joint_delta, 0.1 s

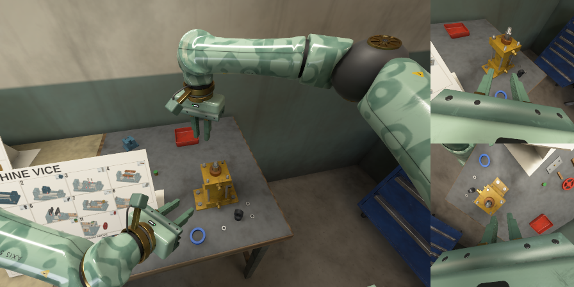R joints 104 18 -98 80 133 -105 128, 513 -67 288, 1 0 -100, 55 84 1, 21. L joints 88 32 -129 136 4 -72 -57, 366 15 175, 62 -62 -49, -70 -71 0, 36. Torso joints 399. Base. Head -13 44. Camera 126 -18 621, 71 -16 -69, -22 -98 0

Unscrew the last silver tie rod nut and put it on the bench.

R465497459507439578627500 L501501500502502499499500 T499
